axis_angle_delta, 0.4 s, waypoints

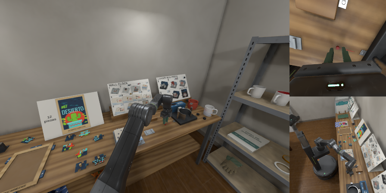R 218 -731 35, 0 0 -100, -8 -100 0, 27. Base. Camera -110 -73 633, 59 -68 -44, -76 -65 0

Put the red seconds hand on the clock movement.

position: -0.1 0.1 -2.0; rotation: 0.25 -0.38 -0.89 0.3
